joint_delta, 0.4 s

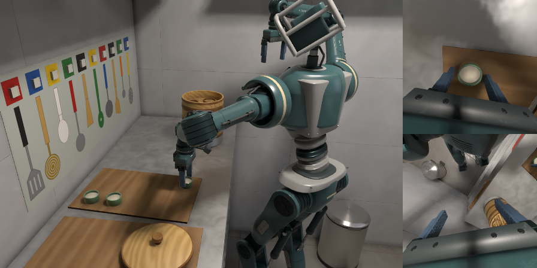R joints 146 30 -95 106 -37 98 -101, 277 -78 451, 0 0 -100, 0 100 0, 110. L joints 81 104 -110 131 -108 67 -114, 238 415 40, -1 0 -100, -59 80 0, 68. Torso joints 444. Base. Camera -636 999 711, 73 -55 -41, -60 -80 1

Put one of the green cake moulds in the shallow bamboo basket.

R500500500501500500500500 L491492490494489484507479 B500500500
